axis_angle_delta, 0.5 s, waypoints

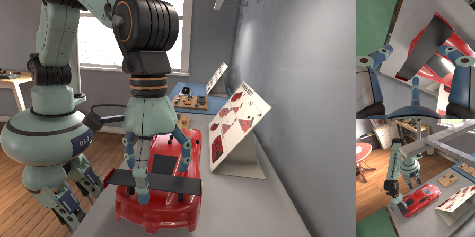R 488 -391 204, 5 -8 -100, -1 100 -8, 104, tips 0 -60 147, 51 30 147, -51 30 147. Base. Camera 559 -661 432, -10 92 -38, 99 13 4

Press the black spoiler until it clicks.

position: 0.0 -1.7 -1.4; gripper: 10.4; thumb: 0.0 0.0 0.0; index: 0.0 0.0 0.0; middle: 0.0 0.0 0.0
base: 0.0 0.0 0.0
